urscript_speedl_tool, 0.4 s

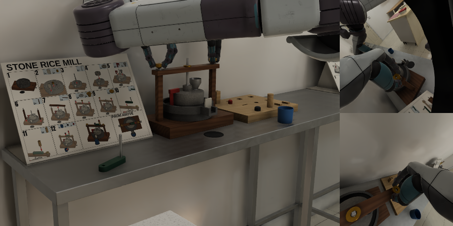R 160 181 1545, 0 100 0, 22 0 98, 20, tips 21 37 153, 34 77 155, 9 77 154. L -37 176 1388, 1 100 2, -99 1 -14, 19, tips 22 -38 153, 34 -76 155, 9 -79 155. Base. Camera 419, 0 25 97, 100 0 0

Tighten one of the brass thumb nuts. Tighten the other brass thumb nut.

speedl(in_tool([0.002, 0.001, 0.001, 0.00, 0.00, 0.00]), a=5) # right
rq_move(244) # right
set_thumb([0.000, 0.000, 0.000]) # right
set_index([0.000, 0.000, 0.000]) # right
set_middle([0.000, 0.000, 0.000]) # right
speedl(in_tool([0.001, -0.001, 0.001, -0.01, -0.01, 0.01]), a=5) # left
rq_move(246) # left
set_thumb([0.000, 0.000, 0.000]) # left
set_index([0.000, 0.000, 0.000]) # left
set_middle([0.000, 0.000, 0.000]) # left
set_base([0.000, 0.000, 0.000])
